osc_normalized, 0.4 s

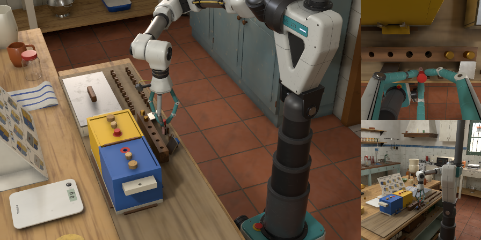R 384 -301 84, 0 0 -100, -62 -79 0, 16, tips 0 -12 199, 13 8 199, -14 8 199. Base. Camera 1084 1137 1212, -39 -72 -57, -87 48 -2

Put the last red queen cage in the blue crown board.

[0.238, 0.179, 0.427, 0.000, 0.000, 0.000, 0.98, 0.000, 0.000, 0.000, 0.000, 0.000, 0.000, 0.000, 0.000, 0.000, 0.000, 0.000, 0.000]
